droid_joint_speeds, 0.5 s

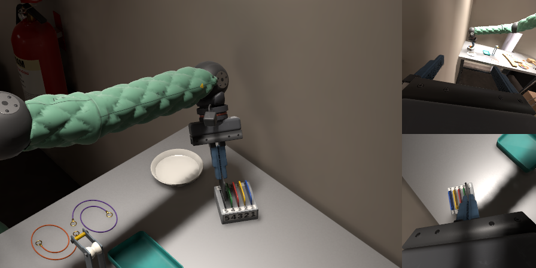R joints 9 73 -26 93 44 -95 -52, 565 -815 922, -23 -51 -83, -91 41 -1, 2. L joints 9 52 -33 131 115 -33 115, 524 78 1120, 15 -99 -7, -99 -15 -1, 110. Torso joints 857. Camera -79 -1686 1962, 43 63 -65, 81 -58 -2

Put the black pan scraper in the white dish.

[-0.33, 0.25, 0.01, 0.48, -0.23, 0.50, 0.31, 1.00, 0.00, 0.00, 0.00, 0.00, 0.00, 0.00, 0.00, 0.00, 0.000]
